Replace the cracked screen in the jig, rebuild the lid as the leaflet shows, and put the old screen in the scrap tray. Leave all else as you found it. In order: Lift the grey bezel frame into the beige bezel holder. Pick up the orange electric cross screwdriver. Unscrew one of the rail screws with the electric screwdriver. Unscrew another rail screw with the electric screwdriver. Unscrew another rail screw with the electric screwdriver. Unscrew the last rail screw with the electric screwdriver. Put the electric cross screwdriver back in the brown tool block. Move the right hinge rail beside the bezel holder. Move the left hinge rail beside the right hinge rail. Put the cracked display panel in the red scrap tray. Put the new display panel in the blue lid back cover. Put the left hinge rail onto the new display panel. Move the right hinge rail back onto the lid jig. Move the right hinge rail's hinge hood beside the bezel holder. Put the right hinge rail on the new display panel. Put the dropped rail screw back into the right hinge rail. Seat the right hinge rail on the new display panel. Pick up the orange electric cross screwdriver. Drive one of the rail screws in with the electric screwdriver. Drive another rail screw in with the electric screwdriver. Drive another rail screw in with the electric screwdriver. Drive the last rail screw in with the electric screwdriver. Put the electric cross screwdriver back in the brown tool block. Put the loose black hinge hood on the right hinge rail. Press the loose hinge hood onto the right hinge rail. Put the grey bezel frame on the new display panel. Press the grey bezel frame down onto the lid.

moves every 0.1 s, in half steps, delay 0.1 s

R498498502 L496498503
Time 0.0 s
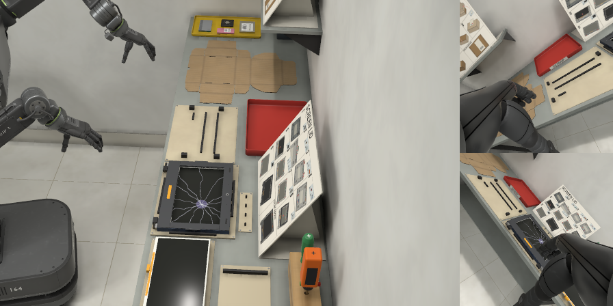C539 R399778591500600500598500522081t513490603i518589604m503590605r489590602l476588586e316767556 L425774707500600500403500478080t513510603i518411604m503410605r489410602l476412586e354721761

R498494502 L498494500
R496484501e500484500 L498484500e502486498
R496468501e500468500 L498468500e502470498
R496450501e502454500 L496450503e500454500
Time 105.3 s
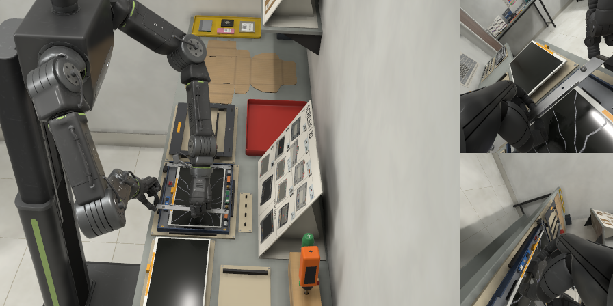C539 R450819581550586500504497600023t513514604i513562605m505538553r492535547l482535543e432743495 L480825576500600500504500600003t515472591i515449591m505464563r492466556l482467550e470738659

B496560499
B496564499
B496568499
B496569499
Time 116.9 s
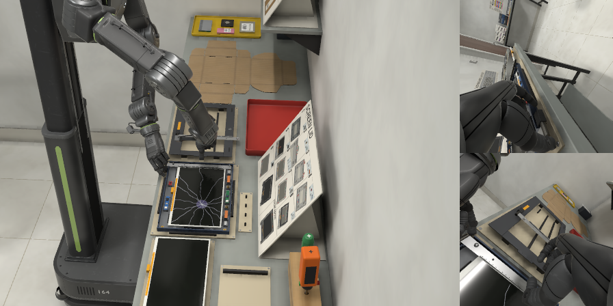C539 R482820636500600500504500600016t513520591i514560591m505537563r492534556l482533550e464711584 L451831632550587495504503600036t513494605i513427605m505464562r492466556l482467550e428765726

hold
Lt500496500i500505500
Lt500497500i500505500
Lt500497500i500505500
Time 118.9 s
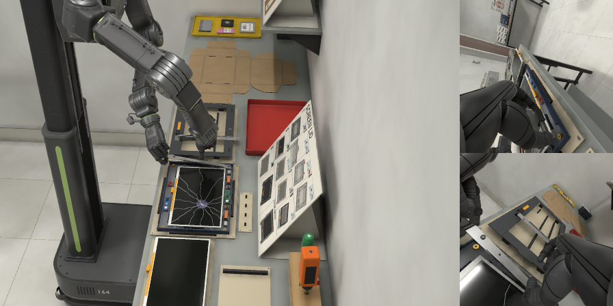C539 R482820636500600500504500600016t513520591i514560591m505537563r492534556l482533550e464711584 L452822632549587495504503600023t513487605i512440605m505463554r492467549l482467544e431764730

Lm500499499r500499499l500499499
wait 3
Lr499499499l500499499
hold
L500500502
hold
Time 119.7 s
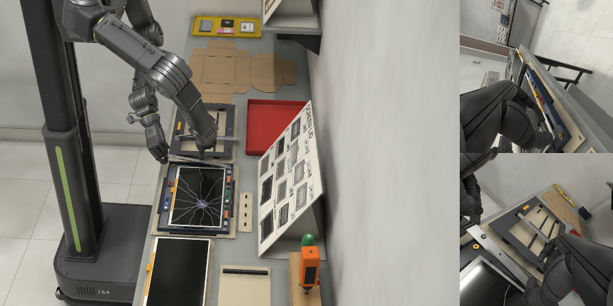C539 R482820636500600500504500600016t513520591i514560591m505537563r492534556l482533550e464711584 L452821632550587495504503600024t513487605i512440605m505462553r491465547l482465543e431764730

hold
L498498502
hold
hold
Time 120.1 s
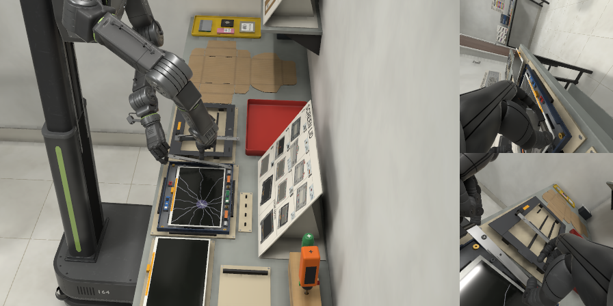C539 R482820636500600500504500600016t513520591i514560591m505537563r492534556l482533550e464711584 L452821632550587495504503600024t513487605i512440605m505462553r491465547l482465543e431764730

R498516500
R498540498500500498500
R498558498
R498560498
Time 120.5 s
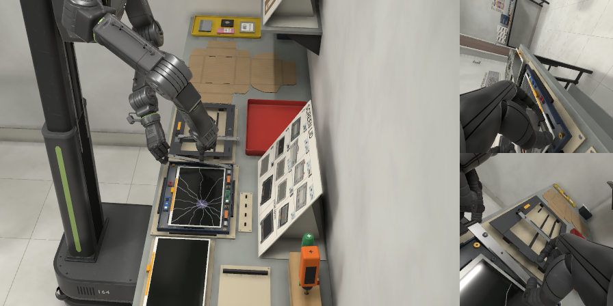C539 R482822636500600500504500600016t513520591i514560591m505537563r492534556l482533550e464714584 L452821632550587495504503600024t513487605i512440605m505462553r491465547l482465543e431764730

R498544500
hold
R498508502
Rt501501500
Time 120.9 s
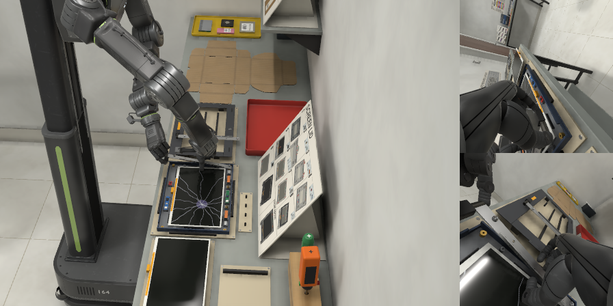C539 R482831635500600500504500600016t513520591i514560591m505537563r492534556l482533550e462721587 L452821632549587495504503600024t513487605i512440605m505462553r491465547l482465543e431764730

Rt501505500i500495501
Lt500476494r500499500
hold
Ri501495500
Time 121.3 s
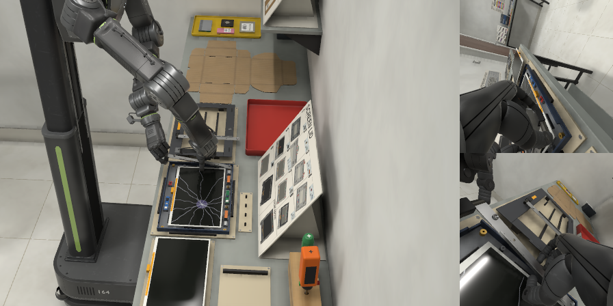C539 R483831635500600500504500600011t514523591i514556592m505537563r492534556l482533550e462722587 L452821632550587495504503600024t513487605i512440605m505462553r491465547l482465543e431764730

Rt500501500
Rt500501500
Rt500502500
Rt500500499i500498499
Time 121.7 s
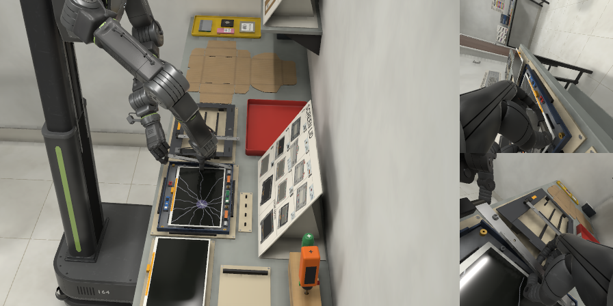C539 R483831635500600500504500600006t514525591i515552592m505537563r492534556l482533550e462722587 L452821632550587495504503600023t512487604i512440605m505462553r491464547l482465543e431764730

Rt501504498i501494497m500500498r500500498l500500499
Rt501508496i502490495m500500497l501500498
R498490502t501511495i502489494r500500497 L498496502
R500478502t501509496i501493497m500500497l501500498 L498492502e508498500
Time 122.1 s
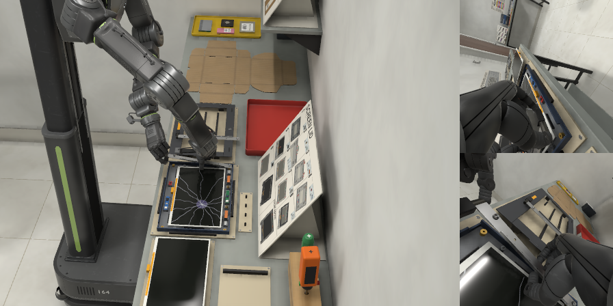C539 R483831635500600500504500600001t515528589i516546590m505537561r492534555l482533549e462722587 L452821632550587495504503600023t512487604i512440605m505462553r491464547l482465543e431764730

R500468502t499496502i498508504m500500502r500500502l500500501 L498490502e511498502
R500462502t499495503r500500502 L498488502
R500468502 L498490500
Rt500497502m500500503l500500501
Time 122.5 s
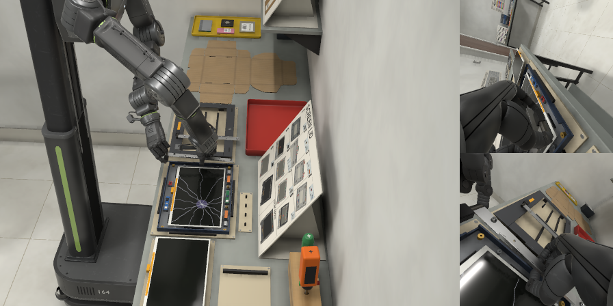C539 R483827635501600500504500600000t515530589i516548591m505537561r492534555l482533549e462718585 L452820633550587495504503600023t511487604i512440605m505462553r491464547l482465543e432764730

Rm500500501
L498498502
hold
Rt500501499
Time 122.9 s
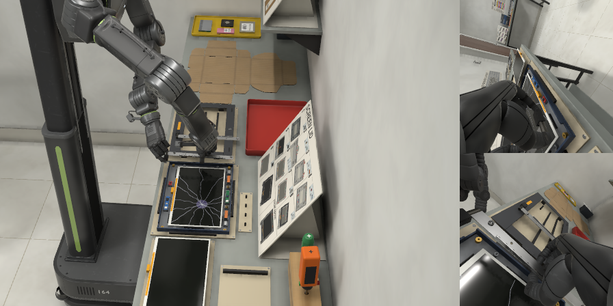C539 R483825635500600500504500600004t515527591i515551592m505537563r492534555l482533550e463716585 L452819632549587495504503600023t511487604i512440605m505462553r491464547l482465543e433764730

Lt503477495
hold
R498498502
R498496502
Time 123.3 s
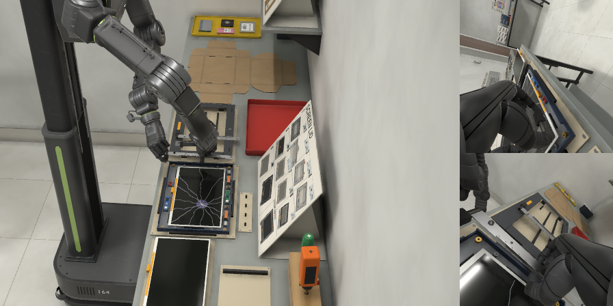C539 R483825635500600500504500600003t515528590i515551592m505537563r492534555l482533550e463716585 L452819632550587495504503600024t512487604i512440605m505462553r491464547l482465543e433764730

hold
hold
hold
R502498532 L502498530
R506498562 L504498562
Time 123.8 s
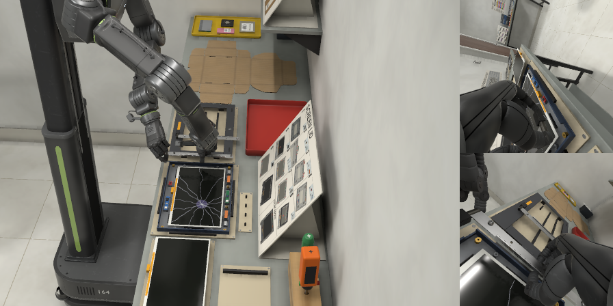C539 R483824635500600500504500600003t515528590i515551592m505537563r492534555l482533550e463715585 L452819632550587495504503600024t512487604i512440605m505462553r491464547l482465543e433764730

R509498600 L509498600
R511498622500500502500 L513498622
R512498636 L515498634e509472621
R514498638 L516498637500500502500
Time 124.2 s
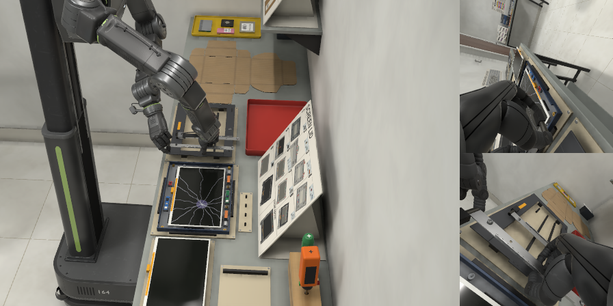C539 R484824649500600500504500600003t515528590i515551592m505537563r492534555l482533550e468717593 L453819646549587495504503600024t512487604i512440605m505462553r491464547l482465543e433763743

R512498638 L514500638
R512498636500500500500 L514500638
R512498636 L514500638
R513502632 L513502634
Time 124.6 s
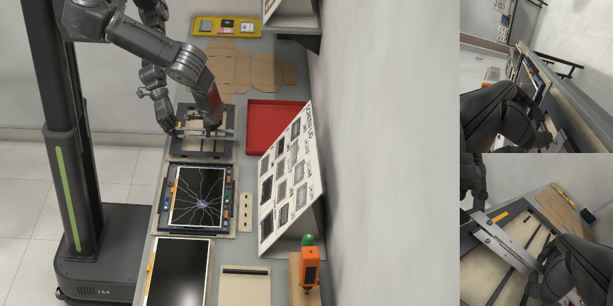C539 R487825672499600500504500600003t515528590i515551592m505537563r492534555l482533550e473719612 L456819669549587495504503600024t513487604i512440605m505462553r491464547l482465543e433756764

R511520610t499501500 L511522610
R507540580502500500500e474554578 L507542580
R502550544t500501500e466564547 L504552544500498502500
R499548514t500497500i499503500e466560523 L501548518
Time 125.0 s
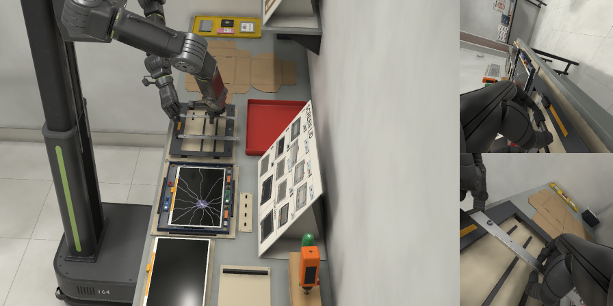C539 R489828692498600500503500600003t514528591i515551592m505537563r492534555l482533550e473723631 L458822689548587495504503600024t513487604i512440605m505462553r491464547l482465543e429748778

R498532500t500491500i499509500e476540511 L498532502
Rt500487500i499511500e486520503
Rt499491500i499508500
Rt500496500
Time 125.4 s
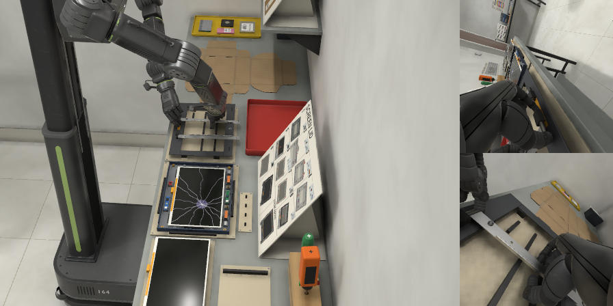C539 R489834695498600500503500600014t514521591i514558592m505537563r492534555l482533550e468731634 L458828691548588496503503600024t512487604i512440605m505462553r491464547l482465543e427749777

hold
Lt502482497i503517496
Lt501494499i501506499
Lt500501500i500499500
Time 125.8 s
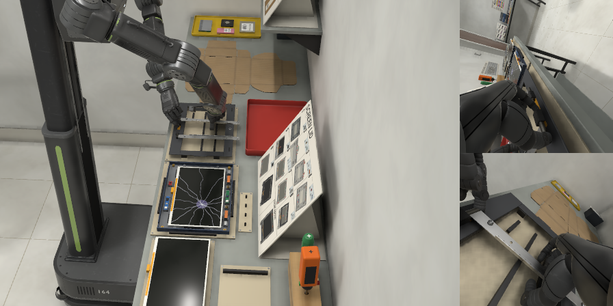C539 R489834695498600500503500600020t514517591i514562592m505537563r492534555l482533550e468731634 L458828691548588496503503600024t511487604i512440605m505462553r491464547l482465543e427750777

Li500499500
Lt500502500i500499500
Lt500503500i500499500
Lt501507500i500494500m500500501r500501501l500500501
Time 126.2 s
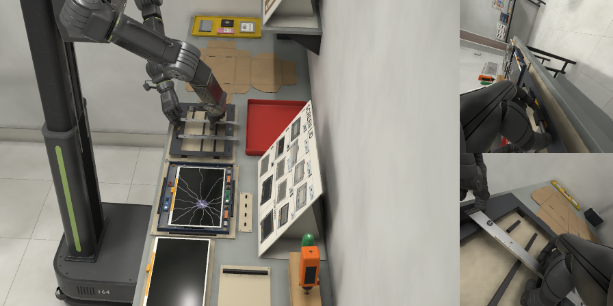C539 R489834695498600500504500600020t514517591i514562592m505537563r492534555l482533550e468731634 L458828691548588496503503600026t510488604i512437605m505462553r491464547l482465543e427750777

Lt502509501i500490500m500501505r500501504
Lt503510501i500492500m500500505r500501503l500502504
Lt505508500i501496500m500500505r500501506l500501503
R498496498 L498498500i501500500m500500505l501501505
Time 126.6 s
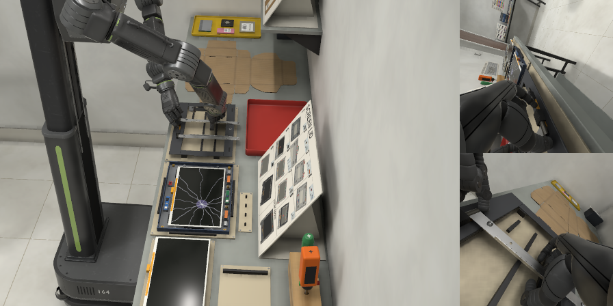C539 R489834695498600500504500600020t514517591i514562592m505537563r492534555l482533550e468731633 L458829691548588496503503600035t509494605i512428605m505463557r491465550l481466544e427750777

R498482498 L498478500t506504500
R498464498 L498456500r500500502l501501502
R498446498e529454480 L500440498t502498500m500500501l500500501
R498440498e528448478 L498440498t498495500l500500501
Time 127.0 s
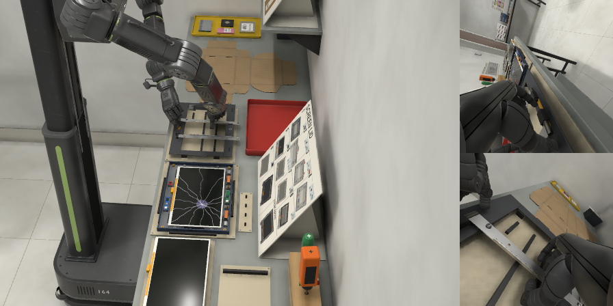C539 R489832695499600500504500600020t514517591i514562592m505537563r492534555l482533550e470729632 L458826691548588496503503600041t515499604i513428605m505463562r492466555l482467549e428748779

R498442498e525450481 L498456498l500500501
R498452498e517458484 Lt498497500
R498468498e511474492
Re506488497
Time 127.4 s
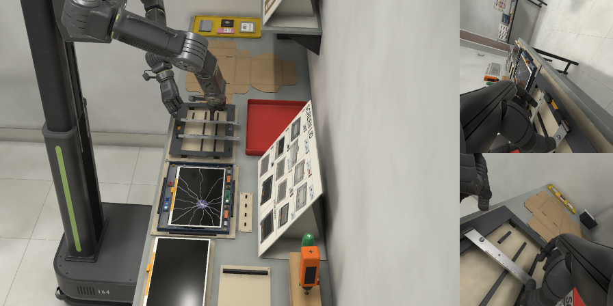C539 R489822695499600500504500600020t514517591i514562592m505537563r492534555l482533550e475719629 L458818692548588496503503600036t513494604i513428605m505463562r492466555l482467550e430745782

R498494498
hold
hold
hold
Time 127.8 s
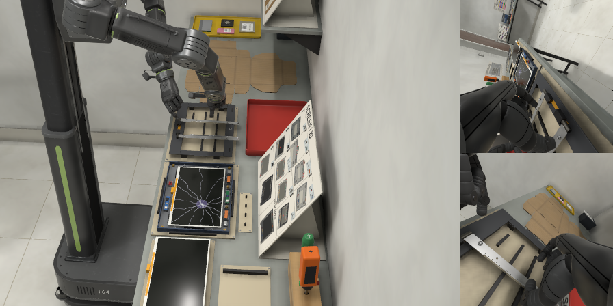C539 R489820695498600500504500600020t514517591i514562592m505537563r492534555l482533550e475718628 L458817692548588496503503600036t513494604i513428605m505463562r492466555l482467550e430745782

hold
hold
R497500496 L499500494
hold
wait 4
